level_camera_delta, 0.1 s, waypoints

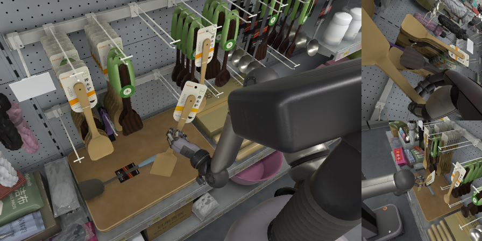R 7 708 551, -13 22 97, -91 -40 -3, 17, tips 12 24 104, 20 54 105, 5 55 105, -8 36 47. Camera 1014, 2 76 65, 100 -2 0

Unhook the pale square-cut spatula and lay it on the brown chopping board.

R488563486464528518485t500510498i500497500m500494498r500499501
